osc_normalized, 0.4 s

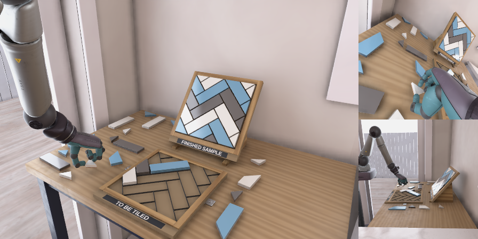R 450 -68 27, 0 0 -100, 91 -41 0, 11, tips 18 28 107, 18 63 108, 6 44 68, -10 41 61, -21 39 55. Base. Camera -106 -632 501, 84 38 -40, 41 -91 0

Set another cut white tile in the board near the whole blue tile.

[0.208, -0.238, 0.087, -0.002, 0.003, 0.092, 1.00, 0.000, 0.000, 0.000, 0.000, 0.000, 0.000, 0.000, 0.000, 0.000, -0.006, 0.004, -0.011, -0.002, 0.002, -0.007, 0.000, 0.000, 0.000]
